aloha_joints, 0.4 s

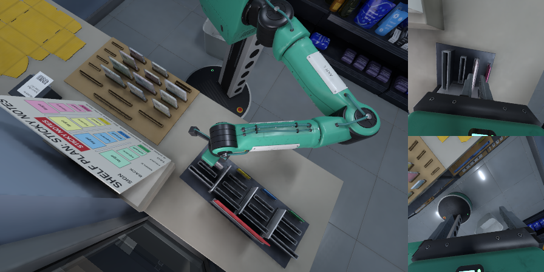R joints 153 82 -118 119 -65 115 -139, 377 -439 340, 0 0 -100, 0 -100 0, 110. L joints 71 90 -73 116 89 -88 -44, 433 504 97, 0 0 -100, -94 -34 0, 16. Torso joints 582. Base. Camera 591 595 795, -23 -24 -94, -86 51 8
[1.236, 1.568, -1.278, 2.028, 1.550, -1.531, -0.764, 0.14, 2.662, 1.428, -2.059, 2.079, -1.131, 2.008, -2.429, 1.00, 0.582, 0.000, 0.000, 0.000]

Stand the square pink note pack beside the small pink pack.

[1.255, 1.389, -1.224, 2.129, 1.541, -1.629, -0.495, 0.25, 2.662, 1.428, -2.059, 2.079, -1.131, 2.008, -2.428, 1.00, 0.582, 0.000, 0.000, 0.000]
